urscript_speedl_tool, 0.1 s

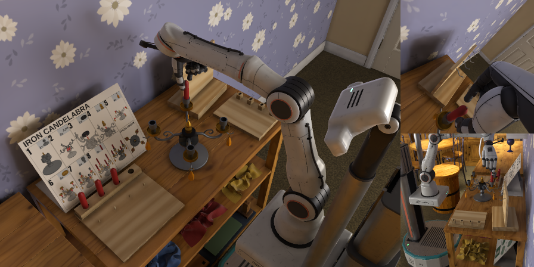R -42 870 1115, 1 100 -1, 42 0 91, 22, tips 21 37 177, 22 97 178, 9 62 99, -14 58 91, -31 56 81. Base. Camera 1154, 1 72 69, 100 -1 0

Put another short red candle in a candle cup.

speedl(in_tool([0.009, -0.024, -0.116, -0.01, -0.01, -0.09]), a=5)
rq_move(215)
set_thumb([0.000, 0.000, 0.000])
set_index([0.000, 0.000, 0.000])
set_middle([0.000, 0.000, 0.000])
set_ring([0.000, -0.010, -0.002])
set_little([0.000, 0.000, 0.000])
set_base([0.000, 0.000, 0.00])
